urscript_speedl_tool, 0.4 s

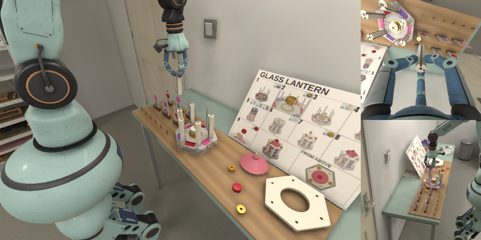R -26 240 669, 0 100 1, -31 -2 95, 16, tips 0 -16 145, 14 8 145, -15 9 145. Base. Camera 513, -4 58 81, 100 7 0

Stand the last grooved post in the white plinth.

speedl(in_tool([-0.134, -0.193, -0.016, 0.00, -0.01, -1.53]), a=5)
rq_move(253)
set_thumb([0.000, 0.000, 0.000])
set_index([0.000, 0.000, 0.000])
set_middle([0.000, 0.000, 0.000])
set_base([0.000, 0.000, 0.000])
